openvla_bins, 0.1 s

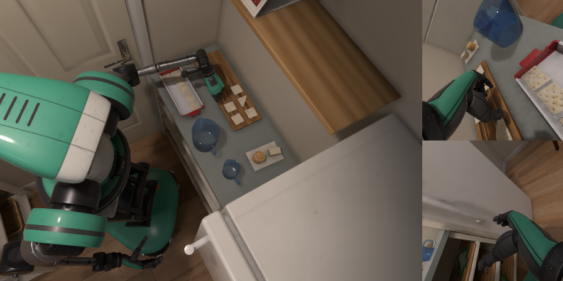R -255 477 1218, 73 -55 40, 56 82 10, 96, tips 15 -12 123, 21 106 124, 4 106 125, -13 107 122, -28 104 102. L 12 -229 1369, 9 17 98, -46 -87 19, 38, tips 15 -10 124, 15 -83 125, 6 -44 74, -10 -40 66, -21 -39 59. Base. Camera 2089, 7 -37 -93

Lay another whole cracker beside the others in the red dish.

128 128 128 128 128 128 255 128 128 128 128 128 128 128 128 128 128 128 128 128 128 128 145 136 127 124 133 125 101 128 128 128 128 128 128 128 128 128 128 128 128 128 128 128 128 128 128
